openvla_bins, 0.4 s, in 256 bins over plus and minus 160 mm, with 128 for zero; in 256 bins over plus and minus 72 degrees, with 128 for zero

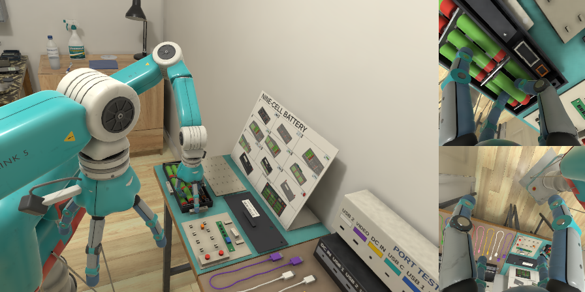R -160 133 455, -11 84 53, 6 -53 85, 126, tips 0 -73 123, 72 0 123, 0 72 123, -72 0 123. L -100 156 990, -11 84 53, 91 -12 39, 15, tips 0 14 123, 76 0 122, 0 -14 123, -77 0 122. Base. Camera 699, 11 -84 -53

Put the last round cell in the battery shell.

128 128 128 128 128 128 255 128 128 128 128 128 128 128 128 128 128 128 128 129 121 124 128 128 128 42 128 130 128 135 128 124 128 124 128 121 128 124 128 128 128
